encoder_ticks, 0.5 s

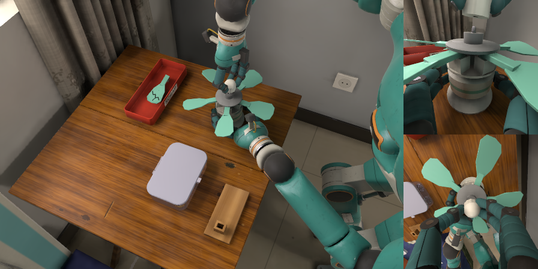R joints 105 70 -59 117 93 -95 -164, 476 -171 780, 1 1 -100, -57 -82 -2, 18, tips 0 -17 144, 12 16 146, -12 19 147. L joints 40 6 -33 105 -150 28 -113, 474 -169 678, 54 -83 -13, -84 -55 0, 68, tips 0 43 145, 12 -42 147, -12 -42 146. Torso joints 282. Base. Camera 460 446 1451, 9 -56 -82, -99 -9 -4
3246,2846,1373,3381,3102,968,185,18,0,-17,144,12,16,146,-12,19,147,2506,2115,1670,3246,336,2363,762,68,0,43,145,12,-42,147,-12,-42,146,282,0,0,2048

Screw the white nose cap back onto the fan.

3237,2843,1369,3376,3092,973,182,3,0,9,131,12,-6,136,-12,-5,137,2505,2115,1670,3246,335,2364,762,54,0,7,135,12,-11,140,-12,-11,140,282,0,0,2048
